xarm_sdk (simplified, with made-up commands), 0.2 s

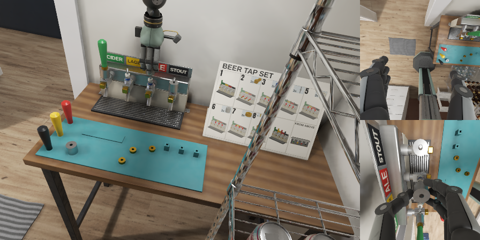R 649 -365 234, 0 0 -100, -100 -8 0, 30, tips 0 -22 145, 23 16 146, 0 26 147, -23 17 145. L 536 144 543, 0 0 -100, 0 -100 0, 126, tips 0 76 145, 23 -74 147, 0 -74 147, -23 -74 147. Base. Camera -111 -552 671, 75 5 -66, 17 -98 12
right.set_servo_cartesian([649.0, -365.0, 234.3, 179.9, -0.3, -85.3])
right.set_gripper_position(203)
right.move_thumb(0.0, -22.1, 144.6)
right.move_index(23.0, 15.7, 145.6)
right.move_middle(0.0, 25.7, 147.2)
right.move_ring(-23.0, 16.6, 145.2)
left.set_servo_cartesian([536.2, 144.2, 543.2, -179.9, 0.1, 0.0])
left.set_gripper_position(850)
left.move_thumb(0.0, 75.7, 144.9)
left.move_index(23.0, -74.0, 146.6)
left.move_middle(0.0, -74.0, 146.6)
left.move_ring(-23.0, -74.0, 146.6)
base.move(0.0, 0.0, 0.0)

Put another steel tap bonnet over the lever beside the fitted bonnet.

right.set_servo_cartesian([651.1, -365.6, 219.1, 180.1, -0.1, -85.3])
right.set_gripper_position(102)
right.move_thumb(0.0, -17.1, 143.2)
right.move_index(23.0, 15.9, 145.7)
right.move_middle(0.0, 15.3, 144.5)
right.move_ring(-23.0, 16.7, 145.1)
left.set_servo_cartesian([536.4, 144.3, 543.1, -179.9, 0.2, 0.0])
base.move(0.1, 0.0, 0.0)
